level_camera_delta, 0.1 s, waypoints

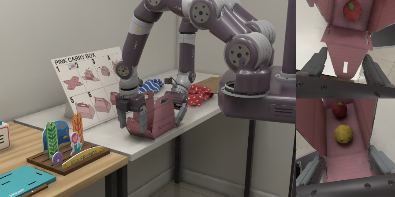R 75 541 1596, -40 68 -62, -84 0 54, 92. L -51 498 1399, 9 98 15, 84 0 -54, 76. Base. Camera 561, 0 27 96, 100 0 0

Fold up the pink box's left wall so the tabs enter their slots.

R500505500501500500499 L511492519508500494496 B500500500
